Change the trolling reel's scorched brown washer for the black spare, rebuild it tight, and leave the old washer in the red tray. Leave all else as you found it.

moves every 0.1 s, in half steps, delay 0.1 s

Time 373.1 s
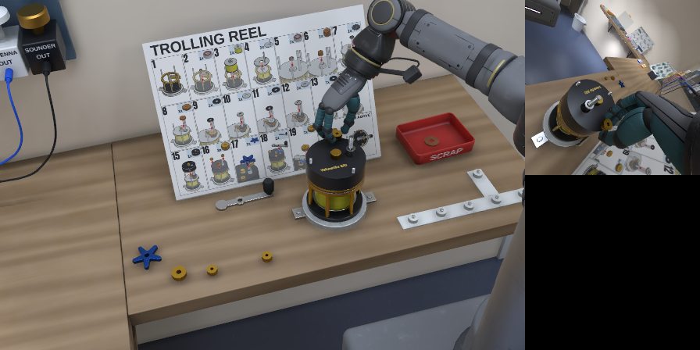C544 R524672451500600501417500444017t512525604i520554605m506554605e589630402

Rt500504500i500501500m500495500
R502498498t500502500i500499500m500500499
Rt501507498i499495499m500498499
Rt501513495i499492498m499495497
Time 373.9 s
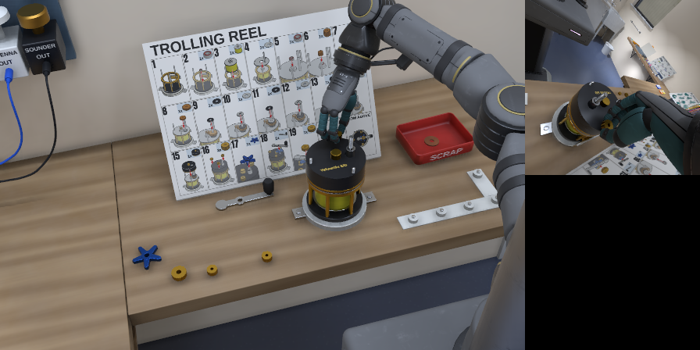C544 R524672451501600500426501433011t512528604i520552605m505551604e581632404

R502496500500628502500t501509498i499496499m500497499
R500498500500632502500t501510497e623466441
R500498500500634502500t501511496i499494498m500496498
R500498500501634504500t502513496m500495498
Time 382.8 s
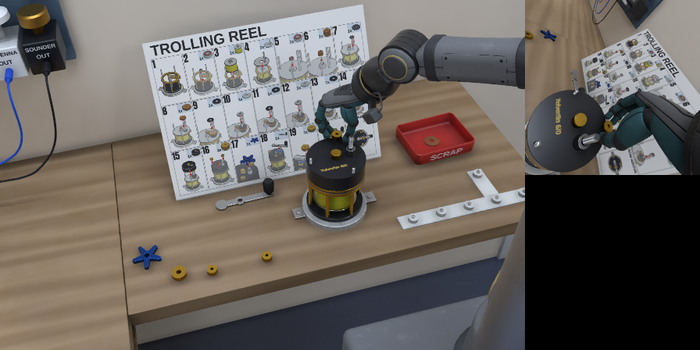C544 R524672451501600500409501542023t513522604i520556605m505557605e605618391

R500500500498358502500i500500501
R498502498498356502500t500504500i500498501m500496500e385564568
R498500498498356500500t500505500i500496500m500495500
R497500496496370501500i500494500m500495500
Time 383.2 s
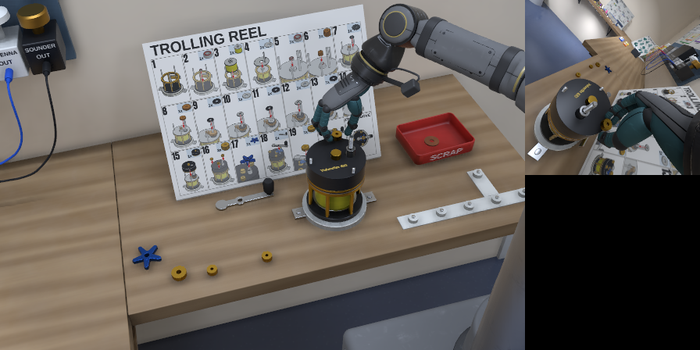C544 R524672451500600501407501462020t513523604i520556606m505555605e589631402

R499498496496412501500t500504500i500498500m500495500
Rt500504500m500500499
Rt500501500i500498500m500499500
Rt500506498i499495498m500497498
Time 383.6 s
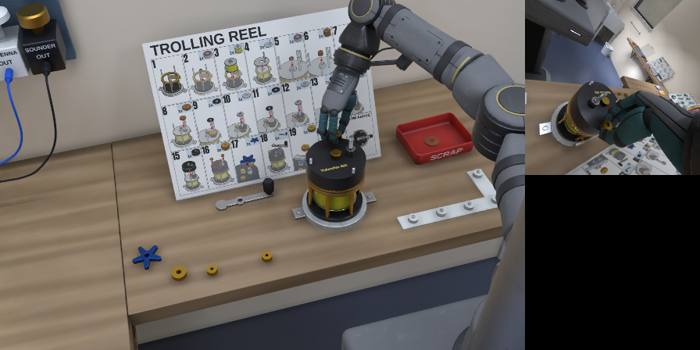C544 R524672451499600500435499424014t513526605i520554606m505551606e576631405

Rt501509497i499493498m500495498
Rm500495498
R502500500500530500500t501509497m500495498
R502500500502572500500e595498484
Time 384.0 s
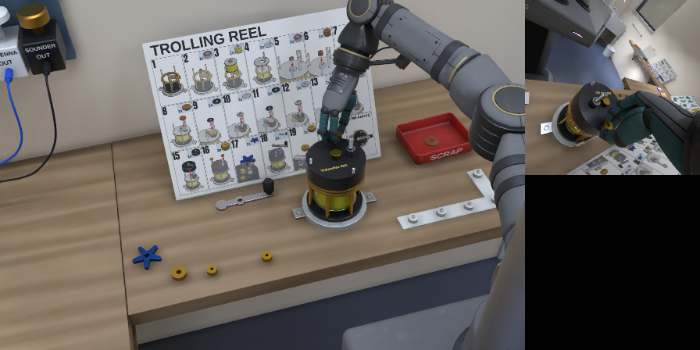C544 R524672451500600500436499423012t512527604i520551605m505551605e575631405

R502498500500610500500t501510497
R502498500500628500500t502511496i499494498m499494498e638482451
R502498500498632502500t502512496i499493498
R500498500500634502500t502513496
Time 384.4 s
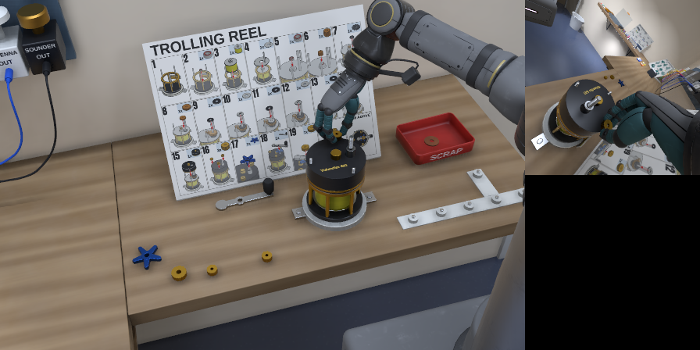C544 R524672451501600500404501473011t513528604i520552605m505551605e597628398

R500498500501634504500e565408436
R500498498501634504500
R500500498501628504500
R498502498500622502500e418334440
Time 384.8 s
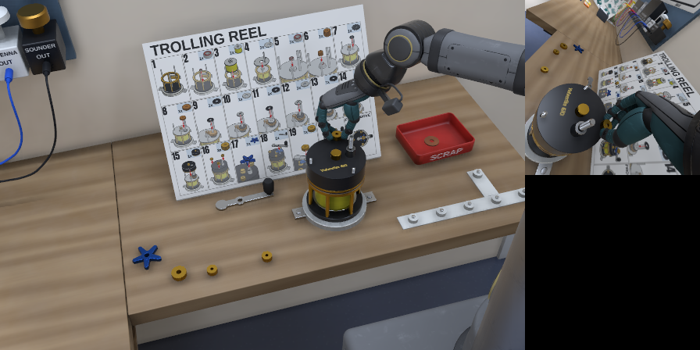C544 R524672451501600500408501540010t513528604i521551605m505549605e605616390

R498502498500618502500
R498500500500616502500
R500498500500618502500e376426466
R500498502500624502500
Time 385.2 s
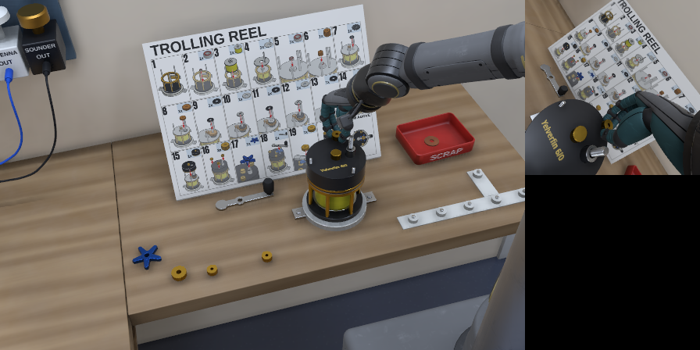C544 R524673451500600499463501593010t512528604i520551605m505549605e583587379

R498498502502630500500
R499498504502632498500e421522536
R499498504502634498500
R500500502500634498500
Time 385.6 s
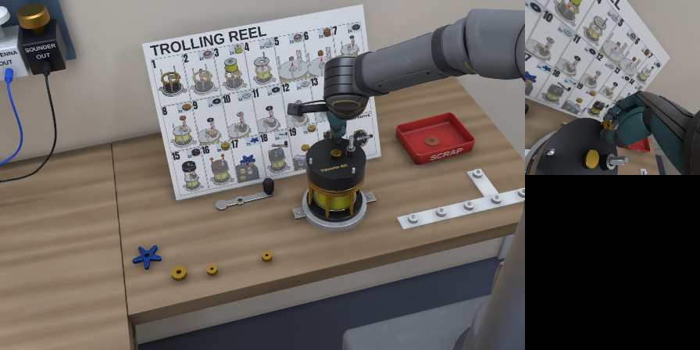C544 R524672451499600500535501594010t512527604i520550605m505549605e569588383

R500500502500634498500e426566558
R500500500498634498500
R500500500498634498500t505515495i499496498
R502500500498632498500
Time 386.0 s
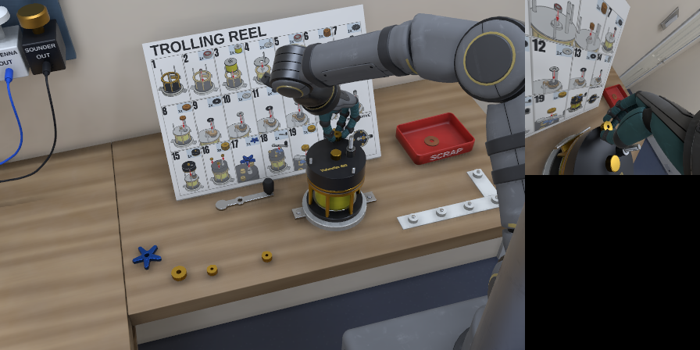C544 R524672451499600501591501542011t510526604i520549605m505550605e557599392

R502500500498602498500
R502500500498560498500t505513496i499496499
R502500500498494498500t502506498i499498499m500498499e505502503
R502500502498430498500t500499500i500499500m500499500e536456484
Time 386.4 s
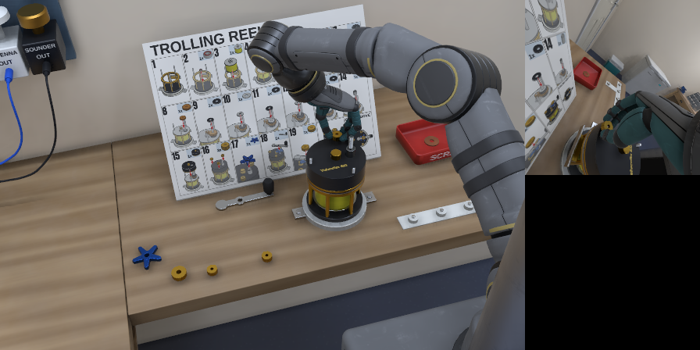C544 R524672451499600501600501491011t511527604i520550605m505550605e551608395

R502500502498384500500t500498500i500501500m500501500
R502500500498364500500t500498500i500502500m500502500
R500500498500358500500t500499500i500503500m500502500e577418446
R501500496500358500500t499498500i500504500m500504500
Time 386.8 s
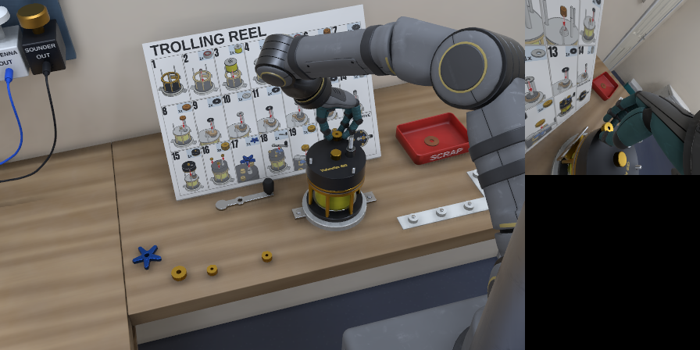C544 R524672452499600500587500550016t511523604i520551605m504552605e561595389

R501500496500358500500t499498500
R501500496498356500500e581454445
R499500496498356500500
R499502496498356500500t501500500i500501500m500501500e596500479
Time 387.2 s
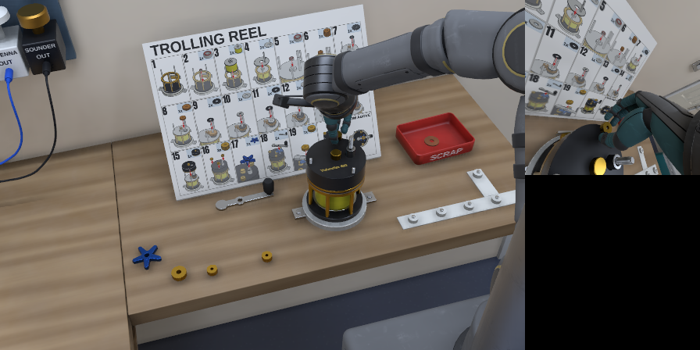C544 R524672451500600500522500598021t511521604i520554605m504555605e574586380

R500502498500362500500i500501500m501501500e623540510
R500498502500368502500t502501500i500502500
R501494506501372504500
R503494508501374506500
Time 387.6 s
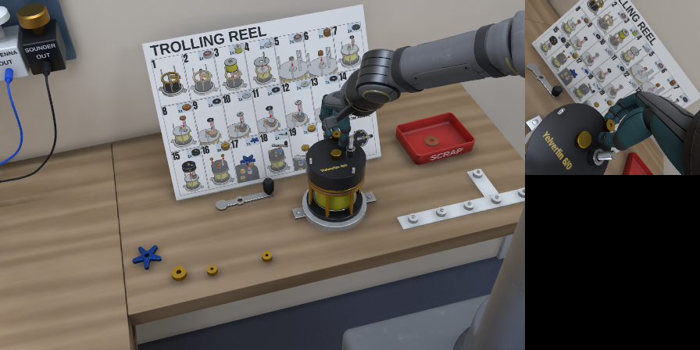C544 R524673450502600499445502584022t512522604i520556605m505556605e595596383

R503494506501370506500
R503496504499366504500e526666563
R500500502498360502500
R500502500496358503500
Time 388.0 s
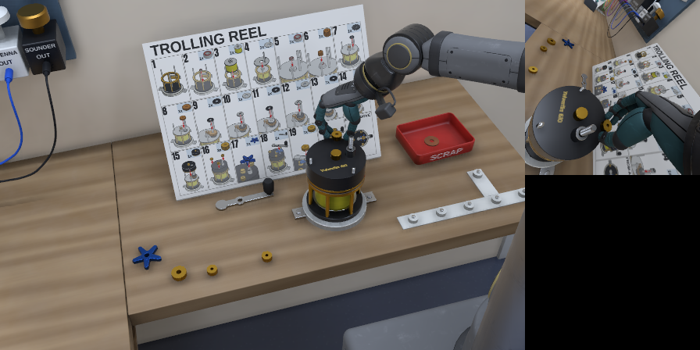C544 R524672451501600501403501523022t512522604i520557605m505556605e603623393

R500502500496356503500t500504500i500498501m500496500
R500500498496356503500t500505500i500497501m500495500
R497500496498370500500i500496500m500495500
R497500496498412500500t500504500i500496500m500499500
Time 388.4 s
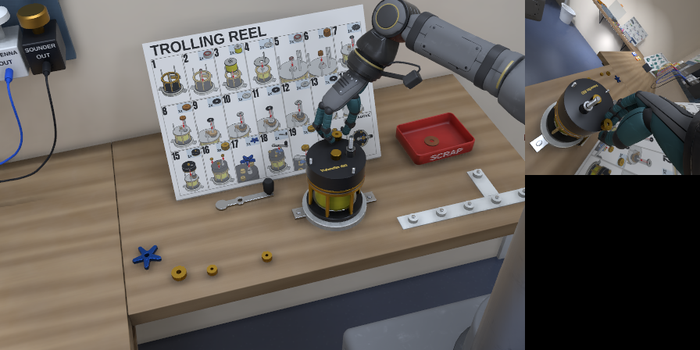C544 R524672451500600501417500444016t513526604i520555606m505553606e583630403

Rt500501500m500499500
Rt501505499i499497499m500497499
R502498498t501511496i499494498m500494497
Rt502515495i499493498m500493497
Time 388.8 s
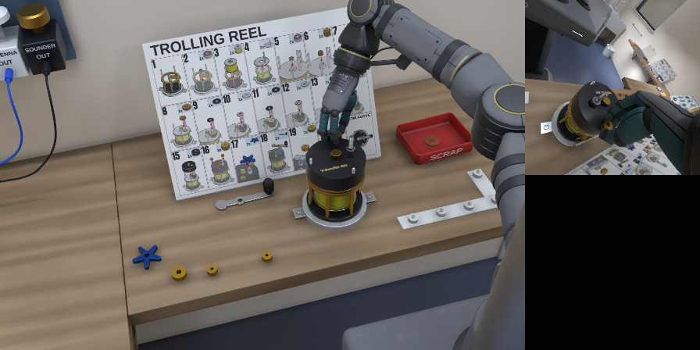C544 R524672451499600500436500423013t513527605i520552605m505552605e575631405

Ri499494498
Rt502515495i499493498m499493497
R502498500500530500500e540508496
R502498500500574500500i499494498
R502498500500610500500
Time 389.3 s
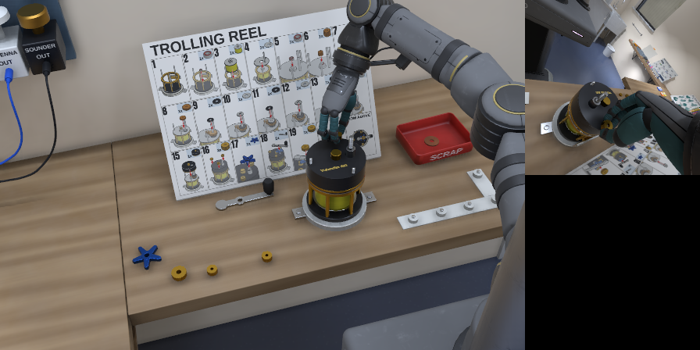C544 R524673451500600500430500428011t513528604i520551605m505550605e581631404

R502498500500628500500e636478451
R500498498500634502500
R500498498500636502500e596438437
R500498498501636504500
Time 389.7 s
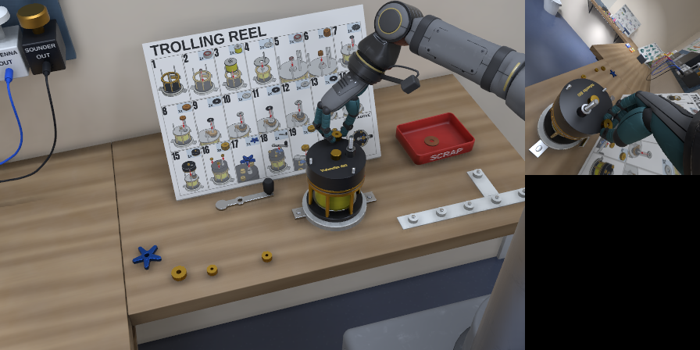C544 R524673451502600500400502493010t513528604i521552605m505550604e602625395

R498498498501634504500
R498498498501628504500t501514495i498492497m500496498e466342438
R498500498500620502500
R498500498500612502500
